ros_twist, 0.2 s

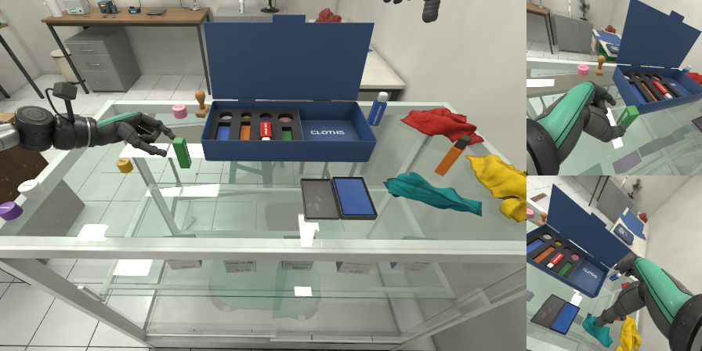R 488 -199 347, 0 0 -100, 100 0 0, 96, tips 15 -12 123, 21 106 124, 4 106 125, -13 107 122, -28 104 102. L 539 229 65, -4 -79 -61, -100 6 -1, 28, tips 15 -17 124, 15 -77 126, 6 -43 74, -10 -40 66, -21 -39 60. Base. Head 0 44. Camera 95 0 412, 70 0 -72, 0 -100 0

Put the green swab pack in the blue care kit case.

right_twist: {linear: {x: 0.000, y: 0.000, z: 0.000}, angular: {x: 0.00, y: 0.00, z: 0.00}}
right_gripper: {position: 0.096}
right_thumb: {thumb_x: 0.000, thumb_y: 0.000, thumb_z: 0.000}
right_index: {index_x: 0.000, index_y: 0.000, index_z: 0.000}
right_middle: {middle_x: 0.000, middle_y: 0.000, middle_z: 0.000}
right_ring: {ring_x: 0.000, ring_y: 0.000, ring_z: 0.000}
right_little: {little_x: 0.000, little_y: 0.000, little_z: 0.000}
left_twist: {linear: {x: -0.011, y: -0.043, z: -0.035}, angular: {x: 0.00, y: 0.00, z: 0.00}}
left_gripper: {position: 0.029}
left_thumb: {thumb_x: 0.000, thumb_y: 0.000, thumb_z: 0.000}
left_index: {index_x: 0.000, index_y: 0.000, index_z: 0.000}
left_middle: {middle_x: 0.000, middle_y: 0.000, middle_z: 0.000}
left_ring: {ring_x: 0.000, ring_y: 0.000, ring_z: 0.000}
left_little: {little_x: 0.000, little_y: 0.000, little_z: 0.000}
cmd_vel: {linear: {x: 0.000, y: 0.000}, angular: {z: 0.00}}
head: {pan: 0.00, tilt: 0.00}
